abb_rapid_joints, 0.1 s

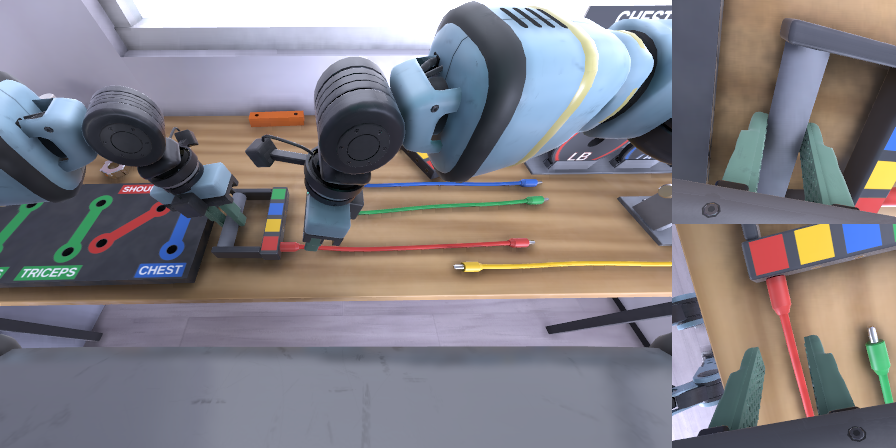R joints 135 18 -94 115 97 -70 7, 399 38 78, 2 26 -96, 100 0 2, 32. L joints 132 55 -102 119 96 -73 63, 460 204 27, 2 -20 -98, 1 -98 20, 26. Torso joints 305. Base. Head 0 57. Camera 215 0 392, 54 0 -84, 0 -100 0
T_ROB_R: MoveAbsJ [134.7,17.8,-94.0,115.1,96.6,-69.9,6.9], vmax, fine, tool0;
T_ROB_R: g_MoveTo 32.0;
T_ROB_L: MoveAbsJ [132.0,54.8,-101.7,119.3,96.2,-72.7,63.5], vmax, fine, tool0;
T_ROB_L: g_MoveTo 25.9;
Set_torso [305.5];
Set_base [0.0,0.0,0.0];
Set_head [-0.1,57.3];

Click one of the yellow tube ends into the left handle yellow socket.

T_ROB_R: MoveAbsJ [135.9,26.7,-93.2,121.7,98.6,-71.2,4.5], vmax, fine, tool0;
T_ROB_L: MoveAbsJ [132.2,54.9,-101.5,119.4,96.6,-72.8,63.4], vmax, fine, tool0;
T_ROB_L: g_MoveTo 0.3;
Set_torso [303.2];
Set_base [0.0,-0.1,0.0];
Set_head [-0.2,57.2];
